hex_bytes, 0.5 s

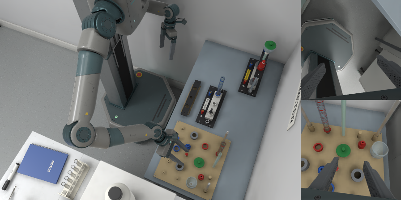R 76 1437 400, 55 80 -24, -41 0 -91, 62. L 5 1472 1059, -13 92 -36, 38 -29 -88, 128. Base. Camera 2309, -5 89 45, 100 6 0

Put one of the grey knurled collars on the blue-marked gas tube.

6D28E394480A853807849800800800800800800000800800800
